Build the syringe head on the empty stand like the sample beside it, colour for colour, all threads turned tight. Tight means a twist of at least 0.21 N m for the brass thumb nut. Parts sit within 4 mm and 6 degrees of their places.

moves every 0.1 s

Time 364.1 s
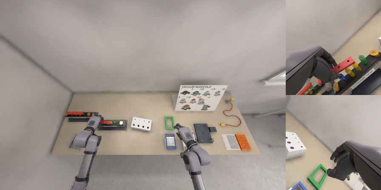C562 R564690276491594533476466591029t515525624i522569625m505569625r489540566l473537559e569640159 L417695295495598520490519402017t515470625i522438626m505438625r488457555l472460551e421647180 E500562

L524505507485493491500
L522510506485494492500
L517511505487495494500
L511508504491497497500
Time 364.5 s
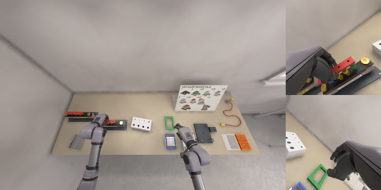C562 R564690276491594533476466591029t515525624i522569625m505569625r489540566l473537559e569640159 L426698297504600500499500400017t515470625i522438626m505438625r488457555l472460551e432652191 E500562

L505504501495499499500
hold
hold
L499500501
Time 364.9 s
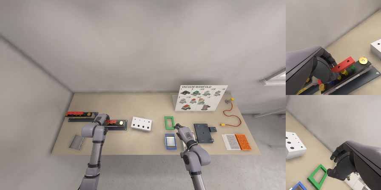C562 R564690276491594533476466591029t515525624i522569625m505569625r489540566l473537559e569640159 L427699297504600498499498400017t515470625i522438626m505438625r488457555l472460551e434653193 E500562

Lt503486496i499509497m500506499
hold
L500501500
L500502500
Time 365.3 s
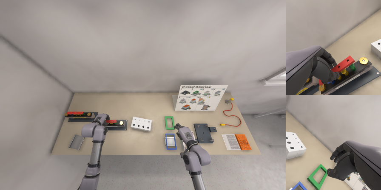C562 R564690276491594533476466591029t515525624i522569625m505569625r489540566l473537559e569640159 L427699297504600498499498400017t516470625i522438626m505438626r488457555l472460551e434653194 E500562

L499503501501499500500
L499504501
L500504500
L500505500
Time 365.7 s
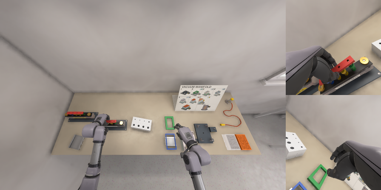C562 R564690276491594533476466591029t515525624i522569625m505569625r489540566l473537559e569640159 L426701297504600499500499400017t516470625i522438626m505438626r488457555l472460551e434653193 E500562

L500505500
L500506500
L500506500
L500506500
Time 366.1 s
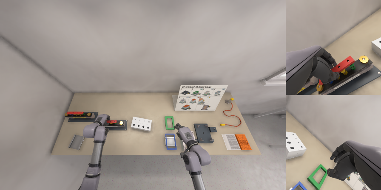C562 R564690276491594533476466591029t515525624i522569625m505569625r489540566l473537559e569640159 L426703297504600499500499400017t516470625i522438626m505438626r488457555l472460551e434653193 E500562

L500504500
L500502500
hold
hold
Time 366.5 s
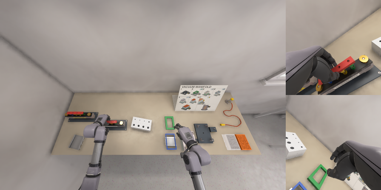C562 R564690276491594533476466591029t515525624i522569625m505569625r489540566l473537559e569640159 L426704297504600499500499400017t516470625i522438626m505438626r488457555l472460551e434653193 E500562

Lt501493498i500505498m500503498
Lt499500500i500501500m500501500
Lt500501500i500499500m500499500
Li500499500
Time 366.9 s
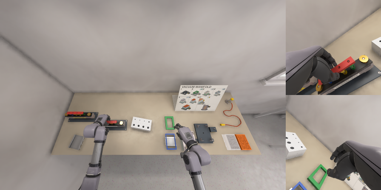C562 R564690276491594533476466591029t515525624i522569625m505569625r489540566l473537559e569640159 L426704297504600499500499400020t515473625i522437626m505437626r488457555l472460551e434653193 E500562

Lt501500500i500499500m500498500
Li500498500
Lt500504500i500495500m500495500r500500501
Lt500505500i501494500m500494500r500502505l500501504
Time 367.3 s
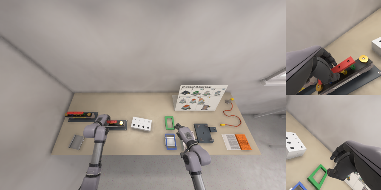C562 R564690276491594533476466591029t515525624i522569625m505569625r489540566l473537559e569640159 L426704297504600499500499400026t516474625i522433626m505434626r488458556l472460551e434653193 E500562

Lt499504500r500501505
Lt500501500r500501505l500501504
Lr500501505l500501504
Lr500501505l500501504
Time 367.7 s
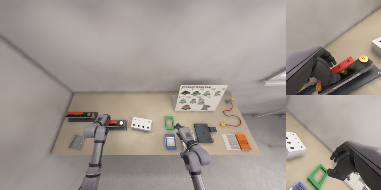C562 R564690276491594533476466591029t515525624i522569625m505569625r489540566l473537559e569640159 L426704297504600499500499400032t515477625i523430626m505430626r489460563l473462557e434653193 E500562

Lm500500499
Lr500500502l500501502
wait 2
L500496500
L500491500
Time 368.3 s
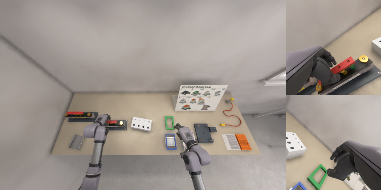C562 R564690276491594533476466591029t515525624i522569625m505569625r489540566l473537559e569640159 L426704297504600499500499400032t515477625i523430626m505430625r489460566l473463560e434653193 E500562

L500483500501502499500
L499476500502505499500m500499500
L497472500505509499500t500504499i500496499m500496500
L497472501507513498500t500507499i501493499m500493500
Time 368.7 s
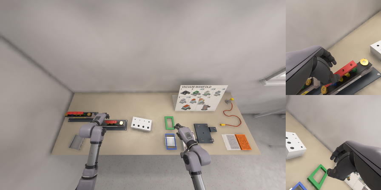C562 R564690276491594533476466591029t515525624i522569625m505569625r489540566l473537559e569640159 L426695297505600502493502400033t515477625i523429626m505429625r489460566l473463560e429652192 E500562

L497473501508516498500t500510500i501490500m500490501
L497473501509517498500t500511500i501489500m500489500
L497474501509518497500
L497475501509517497500
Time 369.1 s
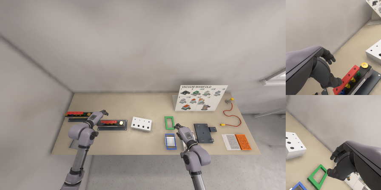C562 R564690276491594533476466591029t515525624i522569625m505569625r489540566l473537559e569640159 L425683298510599513470515406058t515489624i524417625m505417625r489460566l473463560e411646189 E500562

L496474501509517497500m500499500
L496474501509517497500
L496475501509517497500
L497478502509516498500
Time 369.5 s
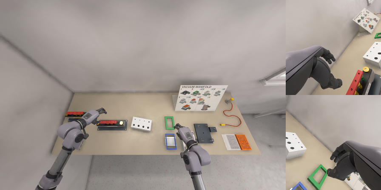C562 R564690276491594533476466591029t515525624i522569625m505569625r489540566l473537559e569640159 L424673299517596522449528419060t515491624i524416625m505415625r489460566l473463560e389632189 E500562

L497483501506512498500
L498488501504508498500
hold
L500498500
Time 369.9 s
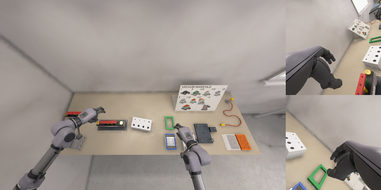C562 R564690276491594533476466591029t515525624i522569625m505569625r489540566l473537559e569640159 L423667299522594526440534428060t515491624i524416625m505415625r489460566l473463560e378622192 E500562

L501500500500500500500
L500500500
hold
hold
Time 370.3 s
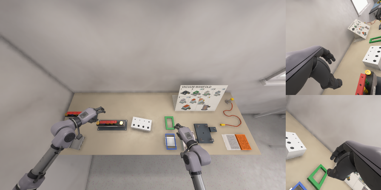C562 R564690276491594533476466591029t515525624i522569625m505569625r489540566l473537559e569640159 L423667299522594526440534428060t515491624i524416625m505415625r489460566l473463560e378622192 E500562

hold
hold
hold
hold
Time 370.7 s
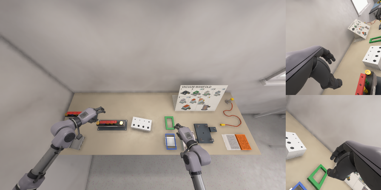C562 R564690276491594533476466591029t515525624i522569625m505569625r489540566l473537559e569640159 L423667299522594526440534428060t515491624i524416625m505415625r489460566l473463560e378622192 E500562

hold
hold
hold
hold
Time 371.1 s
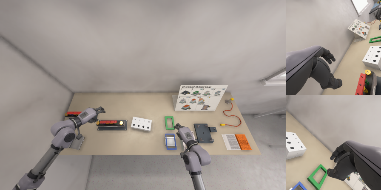C562 R564690276491594533476466591029t515525624i522569625m505569625r489540566l473537559e569640159 L423667299522594526440534428060t515491624i524416625m505415625r489460566l473463560e378622192 E500562

done
